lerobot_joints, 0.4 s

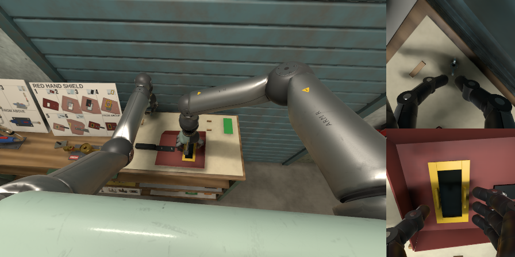R joints 85 -2 -120 83 -59 -2 85, 462 50 71, 1 1 -100, -2 100 1, 61, tips 0 -39 145, 23 39 146, 0 39 147, -23 39 146. L joints 36 5 -4 57 7 -90 125, 672 302 63, 5 12 -99, 67 -74 -6, 8, tips 0 15 144, 23 -102 129, 0 -11 146, -23 -101 130. Torso joints 908. Base. Head 4 57. Camera 126 7 770, 53 4 -84, 8 -100 0
{"right_j1.pos": 85.0, "right_j2.pos": -2.3, "right_j3.pos": -120.2, "right_j4.pos": 83.1, "right_j5.pos": -58.9, "right_j6.pos": -2.4, "right_j7.pos": 85.3, "right_grip.pos": 48, "right_thumb_x.pos": 0.0, "right_thumb_y.pos": -39.5, "right_thumb_z.pos": 144.7, "right_index_x.pos": 23.0, "right_index_y.pos": 38.6, "right_index_z.pos": 146.1, "right_middle_x.pos": 0.0, "right_middle_y.pos": 38.8, "right_middle_z.pos": 146.5, "right_ring_x.pos": -23.0, "right_ring_y.pos": 39.1, "right_ring_z.pos": 146.4, "left_j1.pos": 35.8, "left_j2.pos": 5.3, "left_j3.pos": -4.2, "left_j4.pos": 57.1, "left_j5.pos": 6.7, "left_j6.pos": -89.9, "left_j7.pos": 125.4, "left_grip.pos": 6, "left_thumb_x.pos": 0.0, "left_thumb_y.pos": 14.8, "left_thumb_z.pos": 144.0, "left_index_x.pos": 23.0, "left_index_y.pos": -102.5, "left_index_z.pos": 129.4, "left_middle_x.pos": 0.0, "left_middle_y.pos": -10.7, "left_middle_z.pos": 145.7, "left_ring_x.pos": -23.0, "left_ring_y.pos": -101.2, "left_ring_z.pos": 130.4, "t1.pos": 907.5, "forward.pos": 0.0, "left.pos": 0.0, "turn_left.pos": 0.0, "pan.pos": 4.3, "tilt.pos": 57.4}

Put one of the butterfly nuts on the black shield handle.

{"right_j1.pos": 84.9, "right_j2.pos": -2.3, "right_j3.pos": -120.2, "right_j4.pos": 83.0, "right_j5.pos": -58.9, "right_j6.pos": -2.4, "right_j7.pos": 85.3, "right_grip.pos": 49, "right_thumb_x.pos": 0.0, "right_thumb_y.pos": -39.5, "right_thumb_z.pos": 144.7, "right_index_x.pos": 23.0, "right_index_y.pos": 38.9, "right_index_z.pos": 146.1, "right_middle_x.pos": 0.0, "right_middle_y.pos": 38.3, "right_middle_z.pos": 146.5, "right_ring_x.pos": -23.0, "right_ring_y.pos": 38.1, "right_ring_z.pos": 146.4, "left_j1.pos": 35.6, "left_j2.pos": 4.6, "left_j3.pos": -3.4, "left_j4.pos": 53.5, "left_j5.pos": 6.1, "left_j6.pos": -85.9, "left_j7.pos": 124.3, "left_grip.pos": 10, "left_thumb_x.pos": 0.0, "left_thumb_y.pos": 16.5, "left_thumb_z.pos": 145.0, "left_index_x.pos": 23.0, "left_index_y.pos": -102.0, "left_index_z.pos": 129.9, "left_middle_x.pos": 0.0, "left_middle_y.pos": -14.3, "left_middle_z.pos": 147.0, "left_ring_x.pos": -23.0, "left_ring_y.pos": -102.5, "left_ring_z.pos": 128.8, "t1.pos": 907.5, "forward.pos": 0.1, "left.pos": 0.0, "turn_left.pos": 0.0, "pan.pos": 4.2, "tilt.pos": 57.3}
